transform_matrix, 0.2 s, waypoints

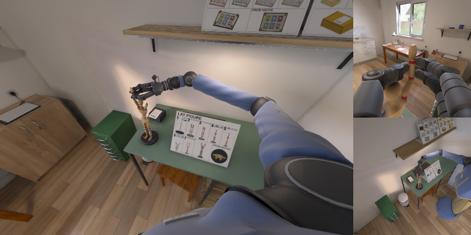R 781 -31 394, 4 99 -12, 100 -4 0, 8, tips 0 -16 176, 15 14 178, -15 15 178. Base. Head -22 44. Camera 134 -39 780, 67 -27 -69, -38 -93 0
matrix: 0.005 0.999 0.039 0.781 0.119 -0.040 0.992 -0.031 0.993 0.000 -0.119 0.394; gripper: 0.008; thumb: 0.000 -0.016 0.176; index: 0.015 0.014 0.178; middle: -0.015 0.015 0.178
base: 0.000 0.000 0.000
head: -0.387 0.760

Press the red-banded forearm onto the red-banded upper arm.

matrix: 0.005 0.999 0.038 0.782 0.112 -0.038 0.993 -0.031 0.994 0.000 -0.113 0.396; gripper: 0.000; thumb: 0.000 -0.001 0.169; index: 0.015 0.002 0.173; middle: -0.015 0.002 0.173
